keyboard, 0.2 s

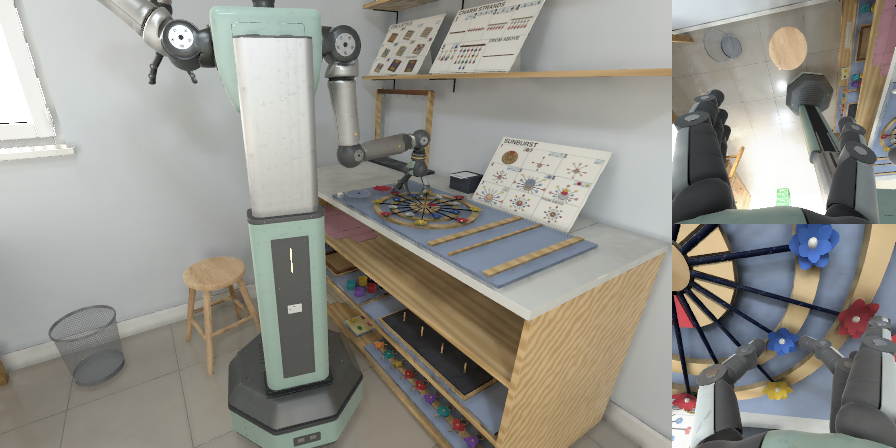R 334 466 1468, -4 100 2, -75 -4 66, 39, tips 0 -31 145, 23 94 137, 0 25 147, -23 87 141. L -618 -7 1441, 0 100 0, 96 0 26, 126, tips 0 76 145, 23 -74 147, 0 -74 147, -23 -74 147. Base. Camera 1308, -1 38 92, 100 2 0

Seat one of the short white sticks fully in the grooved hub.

R> z7 thumb 0 2 0 index 0 5 -3 middle 0 1 0 ring 0 8 -5
